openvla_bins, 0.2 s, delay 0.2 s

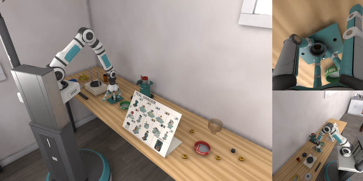R -207 65 1782, 4 86 51, 75 31 -59, 42, tips 0 -29 145, 102 -33 138, 17 24 146, -17 23 146, -104 -34 137. Base. Camera 983, -4 -86 -51

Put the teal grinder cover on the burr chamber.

139 106 117 129 151 142 43 128 128 128 124 129 131 128 128 128 128 128 128 130 128 129 128 128 128
